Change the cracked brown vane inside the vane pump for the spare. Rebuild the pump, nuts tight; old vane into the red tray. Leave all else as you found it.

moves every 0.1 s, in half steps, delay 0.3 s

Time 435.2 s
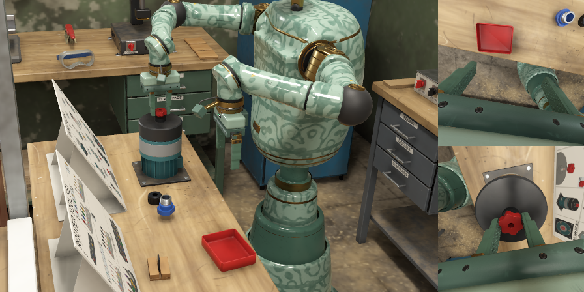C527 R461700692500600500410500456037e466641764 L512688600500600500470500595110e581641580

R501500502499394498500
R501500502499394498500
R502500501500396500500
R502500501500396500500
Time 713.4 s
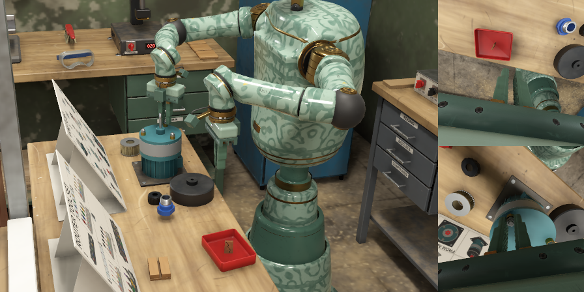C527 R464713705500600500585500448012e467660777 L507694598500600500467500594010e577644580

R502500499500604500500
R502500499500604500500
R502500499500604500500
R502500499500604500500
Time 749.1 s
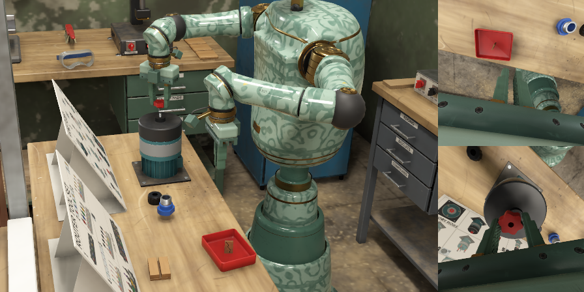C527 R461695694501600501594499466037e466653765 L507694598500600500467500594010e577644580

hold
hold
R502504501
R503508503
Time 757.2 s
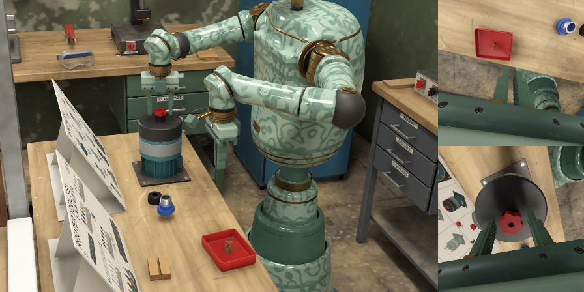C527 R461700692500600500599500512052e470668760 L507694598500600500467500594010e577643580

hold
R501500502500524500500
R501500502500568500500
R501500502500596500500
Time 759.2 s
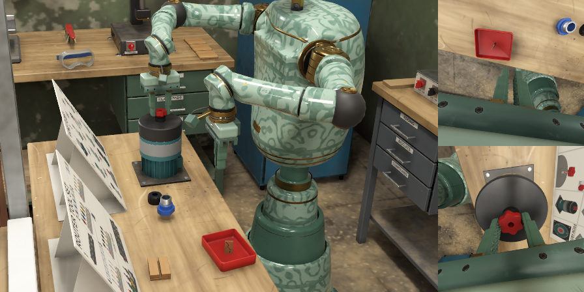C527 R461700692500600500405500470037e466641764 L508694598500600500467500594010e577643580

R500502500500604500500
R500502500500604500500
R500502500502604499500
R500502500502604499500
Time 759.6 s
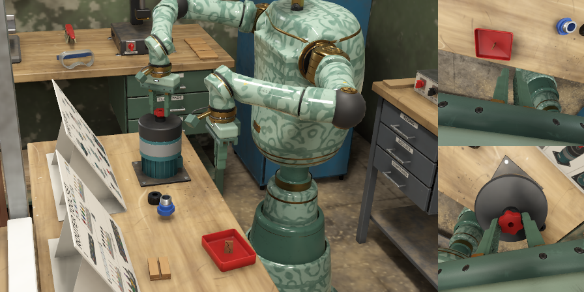C527 R461700692500600500413500548037e467634763 L508694598500600500467500594010e577643580

R500502500502606501500
R498502501502606501500
R499502502502606501500
R499502502502580501500
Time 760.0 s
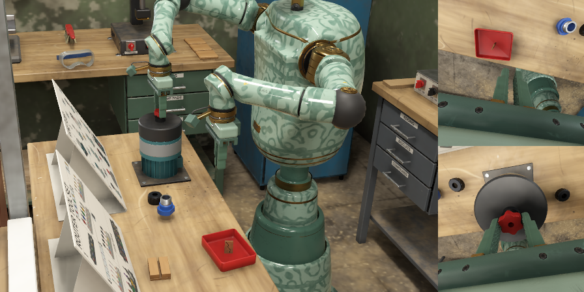C527 R461700692501600500474501596037e469626761 L508694598500600500467500594010e577643580

R499502502502536501500
R499502502502508501500
hold
hold
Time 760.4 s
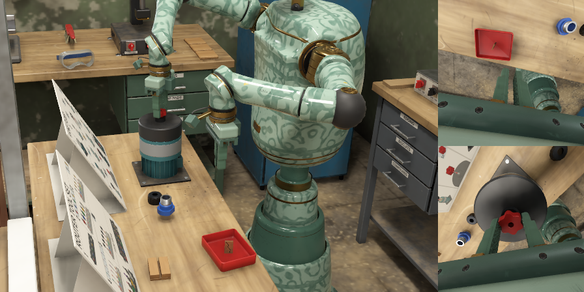C527 R461700692501600499539501592037e472619758 L508694598500600500467500594010e577643580

R499502502502498501515
hold
hold
R500498500
R502498499500476500500
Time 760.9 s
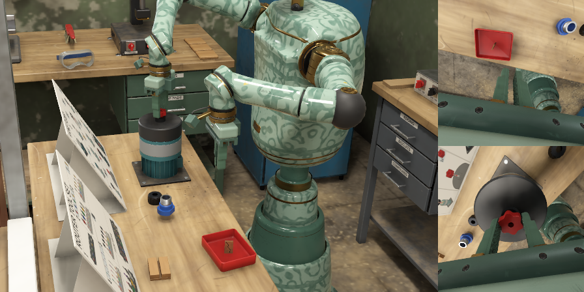C527 R461700692500600499540501591037e472619758 L508694598500600500467500594010e577643580

R502498499500432500500
R500500500499404498500
R500500500499396498500
R501500502500394500500
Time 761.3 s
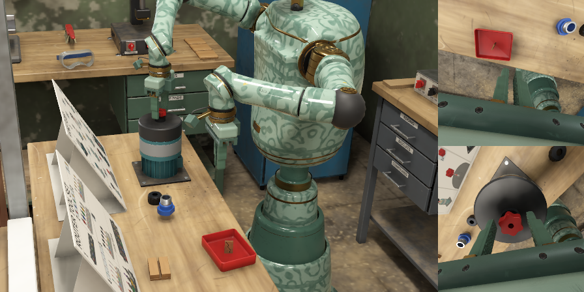C527 R461701692500600500533500594052e472619758 L507694598500600500467500594010e577643580

R502498501498394501500
R502498499500396500500
R500500500500396500500
R500500500500396500500
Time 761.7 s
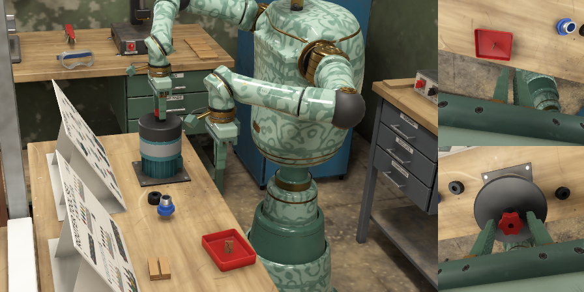C527 R461701692500600500458500591052e469627761 L507694598500600500467500594010e577643580

R502500501500394500500
R502500499500396500500
R502500499500396500500
R500500500500396500500
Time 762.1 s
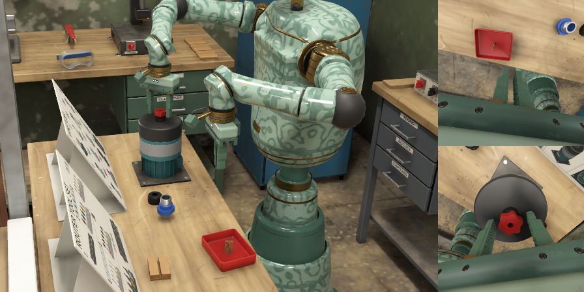C527 R461701692500600500405500532052e467636763 L507694598500600500467500594010e577643580

R501500502500398500500
R501500502500394500500
R500500500500394500500
R502500499500396500500
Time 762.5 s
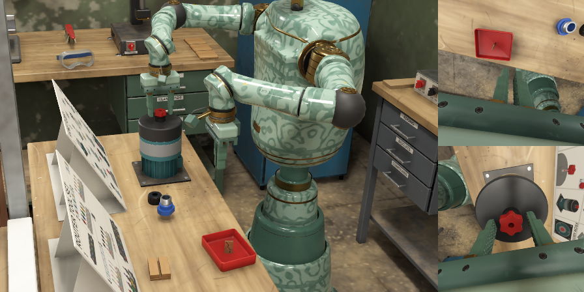C527 R461701692500600500411500455052e466643764 L507694598500600500467500594010e577643580

R502500499500396500500
R500500500500396500500
R501500502498396501500
R502498501498398501500
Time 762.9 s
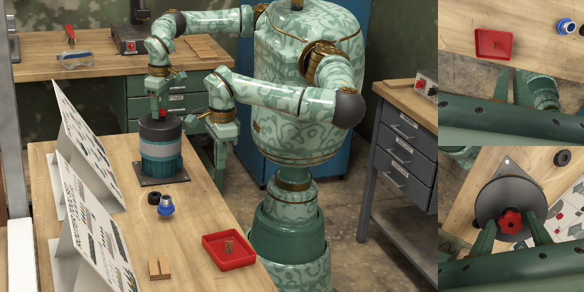C527 R461701692500600500471500404052e466650764 L507694598500600500467500594010e577643580

R500498500500396500500
R500500500500394500500
R502500499500394500500
R502500501500396500500e509538489
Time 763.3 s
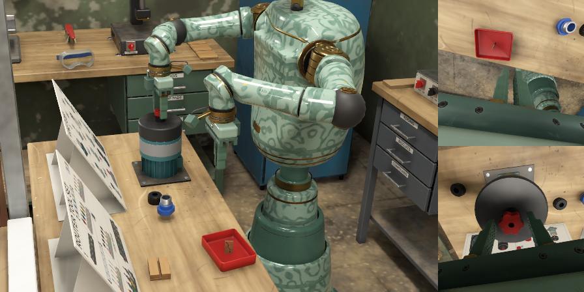C527 R461701692500600500549500413052e467657763 L507694598500600500467500594010e577643580

R501500502500398500500
R500500500500420500500
R500498500500462500500
hold
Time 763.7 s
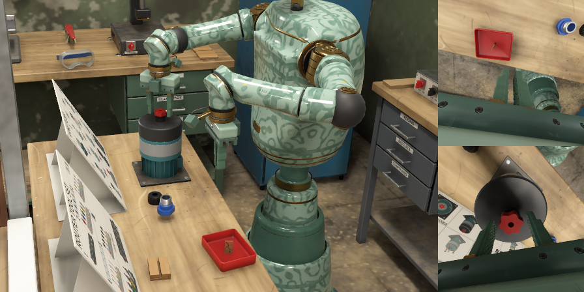C527 R461701692501600500597499475052e469664761 L507694598500600500467500594010e577644580

hold
hold
R500500500500502500460
R500500500500500500460
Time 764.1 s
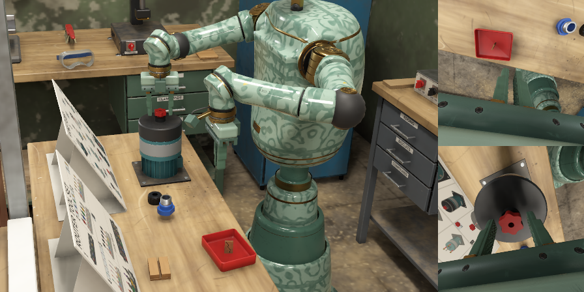C527 R461701692501600500599499512052e470668760 L507694598500600500467500594010e577644580

R502500499500500500460
R500500500501500502490
R501500502501524502490
R501500502501568502490
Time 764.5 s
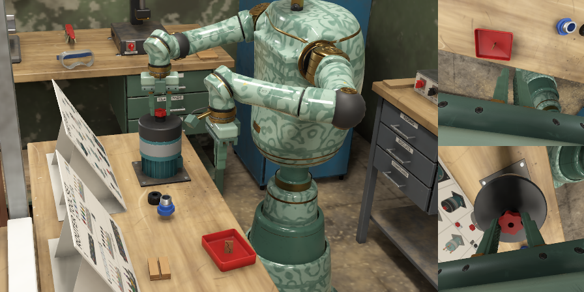C527 R461701692501600500599499512037e470668760 L507694598500600500467500594010e577644580

R501500502501596502500
R501500502501604502500e492472509
R501500502500606500500
R502500501500606500500
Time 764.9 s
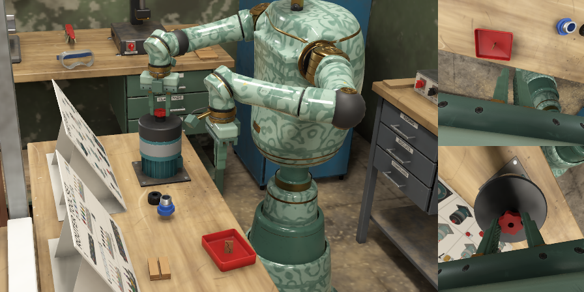C527 R461701692501600500598499479037e469665761 L507694598500600500467500594010e577644580

R502500501502606499500
R502500501502604499500
R502500501502604499500
R502500501502606499500
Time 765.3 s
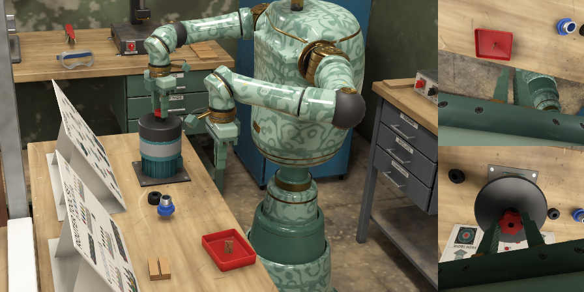C527 R461701692501600500552499415037e467659763 L507694598500600500467500594010e577644580

R502500501502604499500e499472502
R502500501502604499500
R502500501502606499500
R502500501502606499500
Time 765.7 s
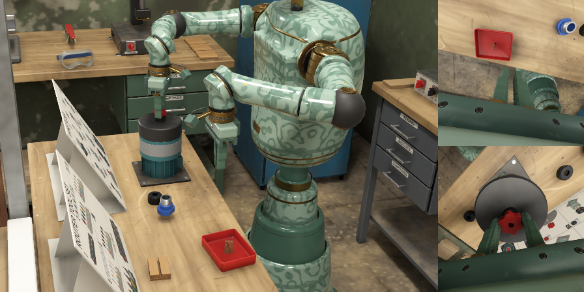C527 R461701692500600499474499403037e466650764 L507694598500600500467500594010e577644580

R502500501502604499500
R502500501502604499500
R502500501502604499500
R502500501501606498500
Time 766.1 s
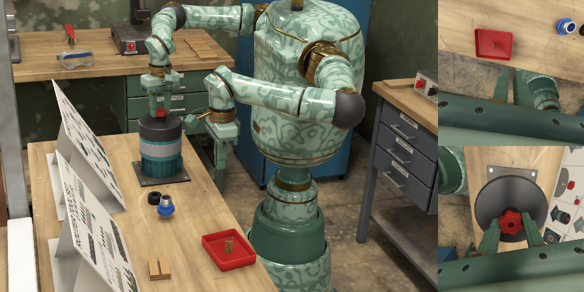C527 R461701692500600499412499452037e466644764 L507694598500600500467500594010e577644580

R502500501501606498500
R502500501502604499500
R502500501500604500500
R502500501500606500500
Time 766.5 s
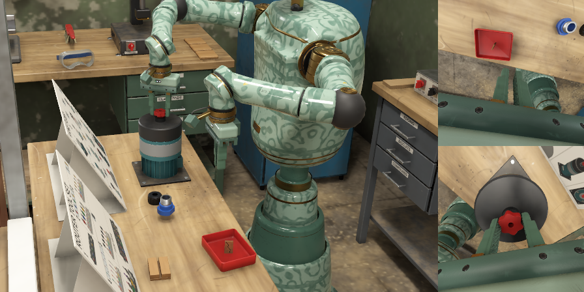C527 R461701692500600500405500530037e467636763 L507694598500600500467500594010e577644580

R502500501500604500500
R501500502502604499500
R501500502502606499500
R501500502502604501500
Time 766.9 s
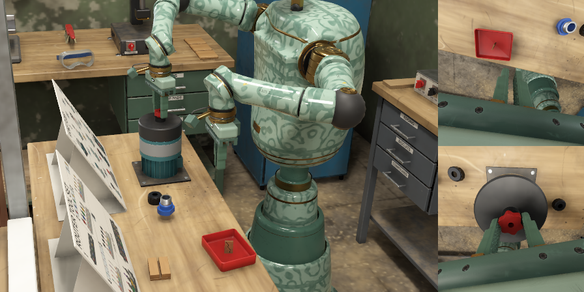C527 R461701692500600500455500589037e469628761 L507694598500600500467500594010e577644580

R501500502502578501500
R501500502502538499500
hold
hold
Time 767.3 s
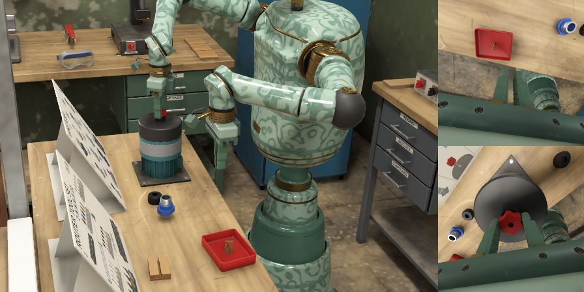C527 R461701692500600500531500595037e472620758 L507694598500600500467500594010e577644580

R501500504502500499515
hold
hold
hold
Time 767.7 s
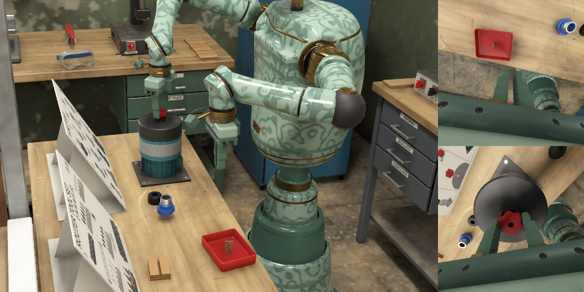C527 R461701692500600499540500592038e472619758 L507694598500600500467500594010e577644580

R502500499500492500500
R502500499500458500500
R500500500498420501500
R500500500498404501500
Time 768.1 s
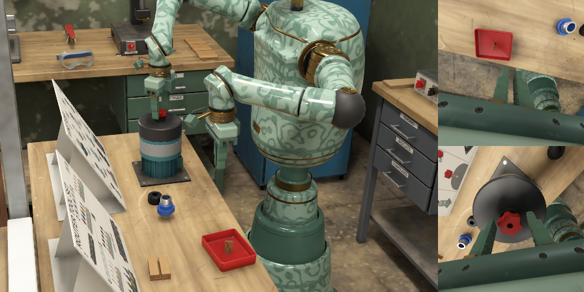C527 R461701692501600500539500592052e472619758 L507694598500600500467500594010e577644580

R500500500500400500500
R502500499500400500500
R502498499500402500500
R501498502500402500500
